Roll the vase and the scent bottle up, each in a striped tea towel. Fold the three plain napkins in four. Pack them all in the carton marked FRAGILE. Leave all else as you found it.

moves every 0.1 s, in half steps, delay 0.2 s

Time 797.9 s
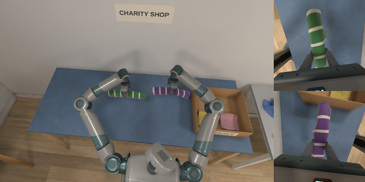C557 R574798438500600499491499400044e633752380 L484799432500600500509500600048e416753385

B499430500
B500429500
B500429501
R502498499 B500430501
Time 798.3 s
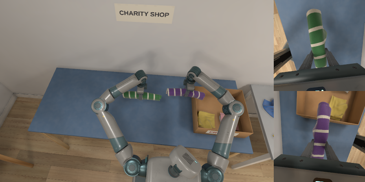C557 R604798435499600499491499400044e663752377 L514799429500600501509499600048e446753382

B500432500
B500434500
B500436500
B500440500
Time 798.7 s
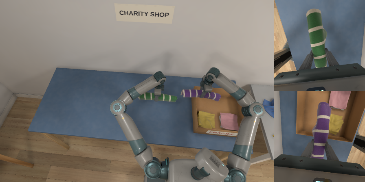C557 R634799432499600499491499400044e693753374 L544799426500600500509500600048e476753379

B500445501
B500450501
B500455500
B500461500
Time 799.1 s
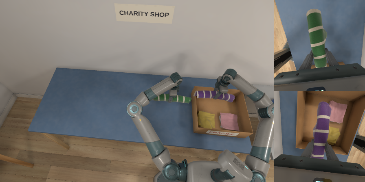C557 R659799430499600499491499400044e717753372 L569799423499600501509500600048e501753376

B500468500
B500475500
B500483500
B500491500
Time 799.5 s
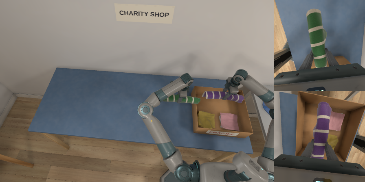C557 R674799429499600499491499400044e732753371 L584798422499600501509500600048e515753375

hold
hold
hold
hold
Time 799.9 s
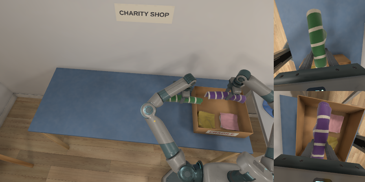C557 R675799428499600499491499400044e734753370 L585799422500600500509500600048e518753375

hold
hold
hold
hold
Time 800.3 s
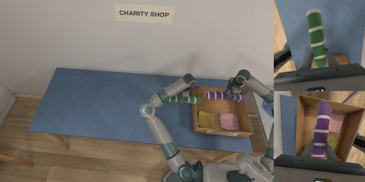C557 R675799428499600499491499400044e734753370 L585799422500600500509500600048e517753375

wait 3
R500502497
R500510497
R502520496
R503528498
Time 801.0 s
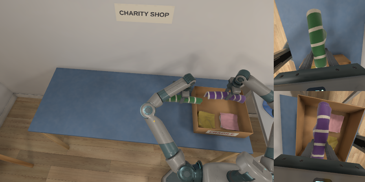C557 R675799428499600499491499400044e734753370 L585799422500600500509500600048e517753375

R503534498
R502538499
R502540496
R502540496
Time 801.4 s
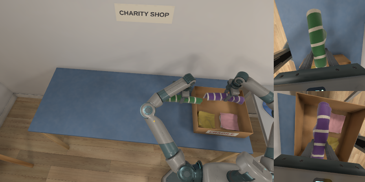C557 R676806429500600499491499400044e736757371 L585799422500600500509500600048e517753375

R503538498
R502538499
R502538499502502499500e502518503
R502540499e502518503
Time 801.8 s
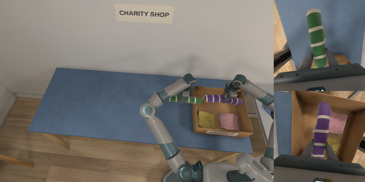C557 R676814429500600499491499400044e738761372 L585799422500600500509500600048e517753375

R503540498
R503540498
R502538499
R502538499
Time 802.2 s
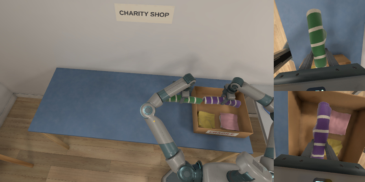C557 R676821429500600500490500400044e739764372 L585799422500600500509500600048e517753375

R502540499
R501540502
R501540502
R501540504
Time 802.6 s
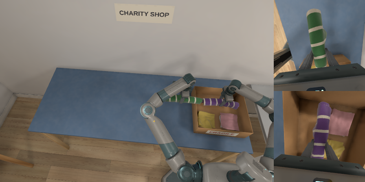C557 R676830429500600500490500400044e740769373 L585799422500600500509500600048e517753375

R500538507
R501534512e490516507
R503530518
R503524525
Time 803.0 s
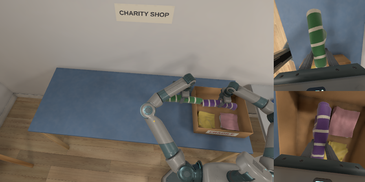C557 R676837431500600500490500400044e739774373 L585799422500600500509500600048e517753375

R504524529
R504524532
R505524531
R505524531
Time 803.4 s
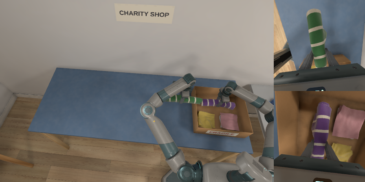C557 R677843436500600500490500400044e737776375 L585799422500600501509500600048e517753375

R504522529
R504524529
R503524530
R503526530
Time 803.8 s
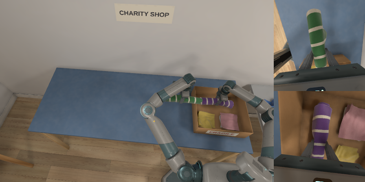C557 R678848442500600500490500400044e733780377 L585799422500600501509500600048e517753375

R505524526
R504524522
R502518516
R503514510
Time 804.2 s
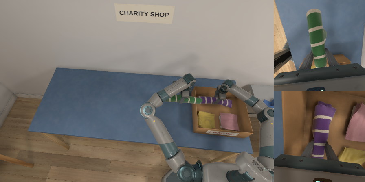C557 R678853448500600500490500400044e729783379 L585799422500600500509500600048e517753375

hold
hold
hold
hold
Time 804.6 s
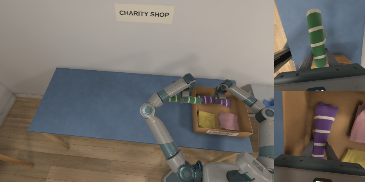C557 R678855449500600500490500400044e728784379 L585799422500600501509500600048e517753375

hold
R500500497500500500524
hold
hold
hold
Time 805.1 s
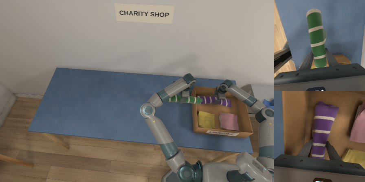C557 R678855449500600500490500400068e728784379 L585799422500600500509500600048e517753375

R500498497
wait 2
R502490499
R500478497
R500462497
R500452497e492472503
R502444499
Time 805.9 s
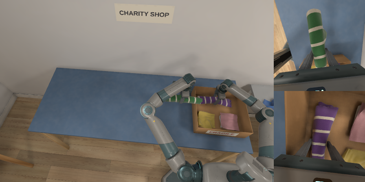C557 R678853449500600500490500400068e728784379 L585799422500600500509500600048e517753375

R500438497
R502440496
R502438496
R504436495
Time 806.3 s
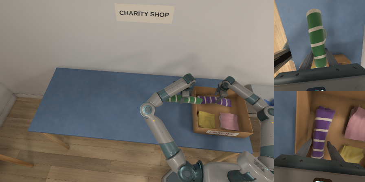C557 R678842449500600500490500400068e727777379 L585799422500600500509500600048e517752375

R504436495
R507436492
R508438491e495466494
R510438487
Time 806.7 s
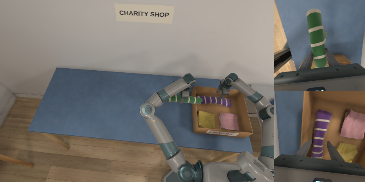C557 R679832449500600500490500400068e727773379 L585799422500600500509500600048e517752375

R512438486
R514440485
R514446485
R510456487
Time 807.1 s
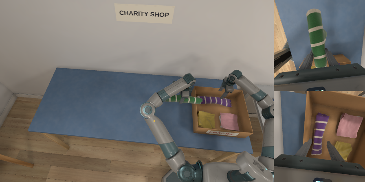C557 R680821447500600500490500400068e728766377 L585799422500600500509500600048e517752375

R507468490
R505482494
hold
hold
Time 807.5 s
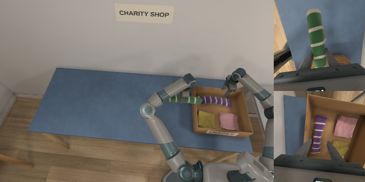C557 R682814446500600500490500400068e729762376 L585799422500600501509500600048e517752375

hold
R507494490 L509496496
R517490483 L518496497
R533484473 L532496496
R544478465 L543496498
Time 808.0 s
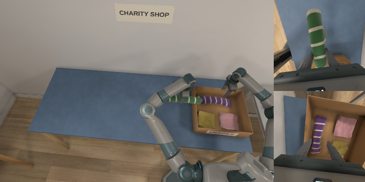C557 R682813445500600500490500400068e730762376 L585799422500600500509500600048e517752375

R552476459e553488471 L553498498
R556474454 L558498497
R556474451 L559498496
R554474452 L559496496
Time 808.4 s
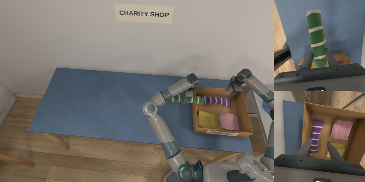C557 R691810439500600501490501400068e741759370 L594799422500600500509500600048e524751379

R552476452 L560498498
R550478453 L560498498e551492519
R549478452 L560498498499502498500e551492519
R547478453e543482461 L560498498e552492516
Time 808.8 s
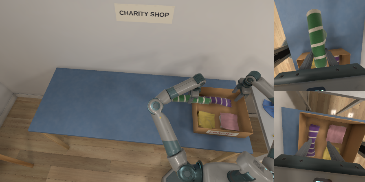C557 R700805431500600501490501400068e751758363 L605799422500600500509500600048e533750382

R546478451e541472457 L560498498
R544482452e539478459 L559500496
R543482454 L560498498
R540486453 L562500496
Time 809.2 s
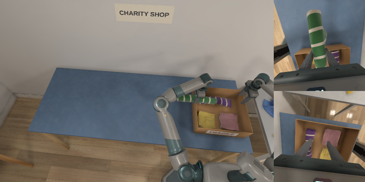C557 R709802423500600501490501400068e760755355 L616799422500600500510500600048e542748385

R537486453 L563500498
R537488453 L563502498
R536488451 L562502496502500499500
R534490452 L562502496
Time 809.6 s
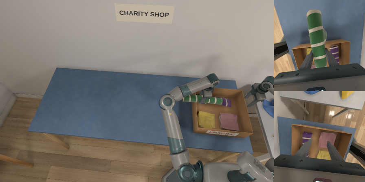C557 R717800415500600501490501400068e767755348 L627800422500600500510500600048e552748388

R534490452 L565502497
R533490453e529492459 L565504497
R533490453e527482453 L565506497
R530490453e525486457 L565508497e568502504
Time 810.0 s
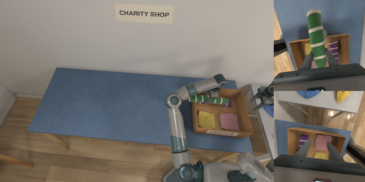C557 R724798406500600501490501400068e774755340 L639801421500600500510500600048e563748390

R529490451e526498461 L565510497e568502502
R529492451e525506464 L566510498
R527494453 L566510498
R526494454 L568512497
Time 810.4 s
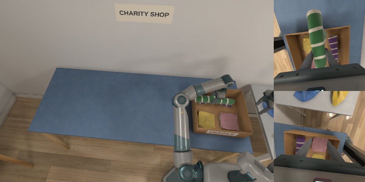C557 R730797398500600500490500400068e779754331 L652803421500600500510500600048e575748390

R526494454 L568512497
R524494452 L568514497
R521494455 L565512497
R519494459 L559512496
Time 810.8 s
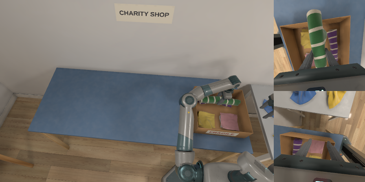C557 R735796390500600500490500400068e784756324 L664805422500600500510500600048e587750390

R513494468 L548508497
R508496474 L533506498
L516502498
Le515498497
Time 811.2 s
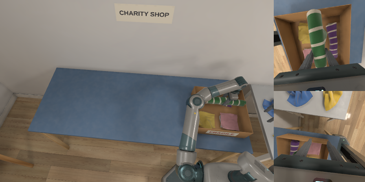C557 R739796384500600500490500400068e787757320 L674808421500600500510500600048e596752389

R498498497 L499496498
hold
hold
hold
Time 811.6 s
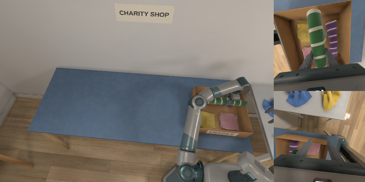C557 R739796382500600500490500400068e787757318 L677808421500600500510500600048e598752388

hold
R496496498
R493496498 L495496496
hold
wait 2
